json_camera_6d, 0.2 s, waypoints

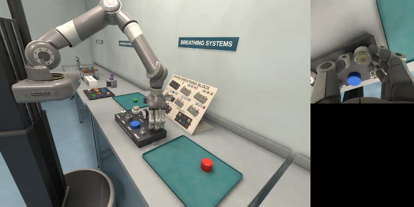R 0 109 794, -3 93 36, 16 36 -92, 51, tips 0 -36 175, 30 26 176, 0 38 179, -30 27 176. Base. Camera 487, 4 -92 -39
{"arm": {"position": [0.000, 0.109, 0.794], "rotation": [0.986, -0.028, 0.162, 0.161, 0.357, -0.920], "gripper": 0.051, "thumb": [0.000, -0.036, 0.175], "index": [0.030, 0.026, 0.176], "middle": [0.000, 0.038, 0.179], "ring": [-0.030, 0.027, 0.176]}, "base": [0.000, 0.000, 0.000]}

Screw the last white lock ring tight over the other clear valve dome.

{"arm": {"position": [0.000, 0.112, 0.793], "rotation": [0.943, 0.162, -0.290, -0.329, 0.323, -0.888], "gripper": 0.036, "thumb": [0.000, -0.024, 0.173], "index": [0.030, 0.026, 0.177], "middle": [0.000, 0.023, 0.176], "ring": [-0.030, 0.027, 0.176]}, "base": [0.000, 0.000, 0.000]}
